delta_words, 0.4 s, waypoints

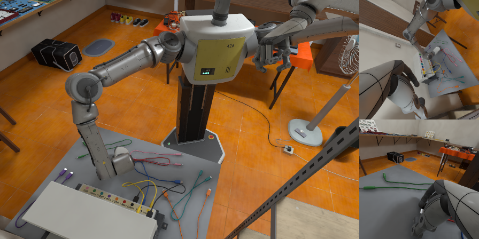R -294 918 494, -43 90 -1, 2 2 100, 13, tips 16 30 122, 18 71 124, 6 47 80, -11 44 71. L 299 356 511, 11 86 -49, 99 -8 8, 17, tips 16 -27 122, 17 -74 123, 7 -47 80, -11 -44 71. Base. Camera 923, 3 76 65, 100 -4 0

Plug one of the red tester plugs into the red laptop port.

R right 11 down 3 near 19 ccw 7 close 1t500501500i500499500m500500500r500500500 L right 1 open 1t499500500i500500500m500499500r500500500 B500500500
